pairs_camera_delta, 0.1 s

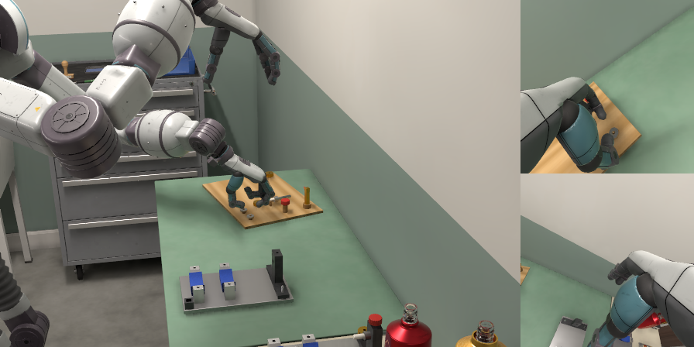R -46 -220 1549, 1 93 37, 100 -2 3, 119, tips 21 -14 152, 30 130 154, 6 130 155. L -29 101 2033, 1 92 38, -98 8 -16, 18, tips 24 -32 133, 25 -85 135, 8 -54 93. Camera 892, -2 -93 -37

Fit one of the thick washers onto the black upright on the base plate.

R: position x=+0 y=+0 z=+0 | L: position x=+0 y=+4 z=+1 grip=-1 thumb thumb_x=+0 thumb_y=+0 thumb_z=+0 index index_x=+0 index_y=+0 index_z=+0 middle middle_x=+0 middle_y=+0 middle_z=+1
